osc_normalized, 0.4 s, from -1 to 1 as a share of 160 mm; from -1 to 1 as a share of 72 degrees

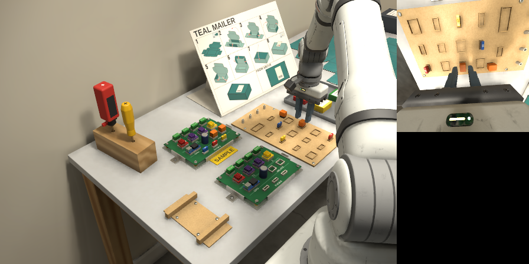R 456 -494 41, 0 0 -100, 100 0 0, 25. Base. Camera -37 409 715, 59 -55 -59, -70 -71 -4

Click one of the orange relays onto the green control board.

[0.001, -0.004, -0.055, 0.000, 0.000, 0.000, 0.55, 0.000, 0.000, 0.000]
